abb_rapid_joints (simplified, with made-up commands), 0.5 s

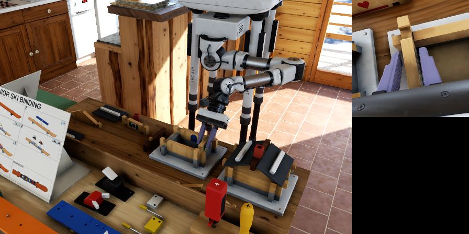R joints -94 92 87 131 111 58 -41, 701 166 74, 65 -4 -76, -6 -100 0, 27. Torso joints 577. Base. Camera 1568 524 750, -75 -41 -52, -48 88 0
MoveAbsJ [-94.4,91.9,87.0,131.1,111.5,58.3,-40.6], v10, fine, tool0;
g_MoveTo 27.4;
Set_torso [576.7];
Set_base [0.0,0.0,0.0];

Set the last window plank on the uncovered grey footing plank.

MoveAbsJ [-93.2,95.8,79.7,130.8,98.7,58.9,-31.8], v150, fine, tool0;
g_MoveTo 32.4;
Set_torso [574.7];
